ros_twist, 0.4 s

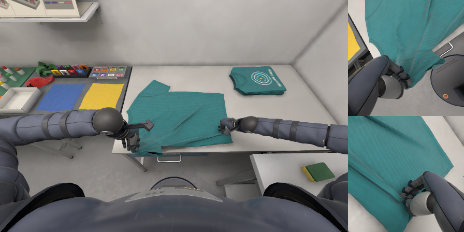R 436 -291 841, -16 -6 -99, 92 34 -17, 0, tips 15 51 119, 23 57 126, 4 58 126, -12 50 122, -28 53 110. L 280 158 1017, -50 0 -87, -87 0 50, 0, tips 13 -53 119, 21 -49 123, 2 -56 125, -12 -50 122, -27 -51 110. Base. Head 0 58. Camera 119 0 1533, 53 0 -85, 0 -100 0

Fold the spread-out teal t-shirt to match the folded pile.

right_twist: {linear: {x: -0.014, y: -0.013, z: 0.022}, angular: {x: -0.02, y: 0.09, z: -0.07}}
right_gripper: {position: 0.000}
right_thumb: {thumb_x: 0.000, thumb_y: 0.000, thumb_z: 0.000}
right_index: {index_x: 0.000, index_y: 0.000, index_z: 0.000}
right_middle: {middle_x: 0.000, middle_y: 0.000, middle_z: 0.000}
right_ring: {ring_x: 0.000, ring_y: 0.000, ring_z: 0.000}
right_little: {little_x: 0.000, little_y: 0.000, little_z: 0.000}
left_twist: {linear: {x: 0.000, y: 0.000, z: 0.000}, angular: {x: 0.00, y: 0.00, z: 0.00}}
left_gripper: {position: 0.000}
left_thumb: {thumb_x: 0.000, thumb_y: 0.000, thumb_z: 0.000}
left_index: {index_x: 0.000, index_y: 0.000, index_z: 0.000}
left_middle: {middle_x: 0.000, middle_y: 0.000, middle_z: 0.000}
left_ring: {ring_x: 0.000, ring_y: 0.000, ring_z: 0.000}
left_little: {little_x: 0.000, little_y: 0.000, little_z: 0.000}
cmd_vel: {linear: {x: 0.000, y: 0.000}, angular: {z: 0.000}}
head: {pan: 0.00, tilt: 0.00}
